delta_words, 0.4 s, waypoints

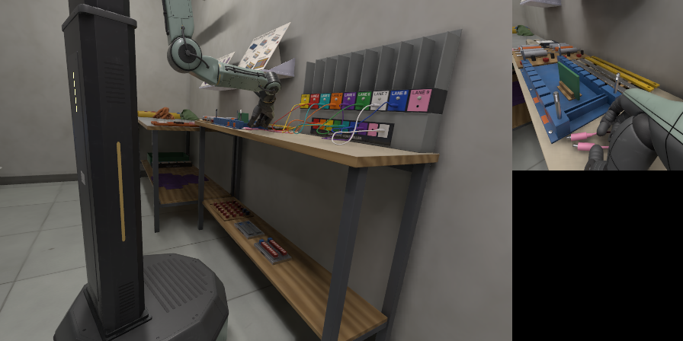R -13 71 1209, -45 87 22, 44 0 90, 7, tips 22 38 129, 24 75 131, 8 53 89, -13 48 80. Base. Camera 934, 2 23 97, 100 -7 0

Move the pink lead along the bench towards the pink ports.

R left 4 down 18 away 2 tipaway 0t500500500i500500500m500500500r500500500 B500500500
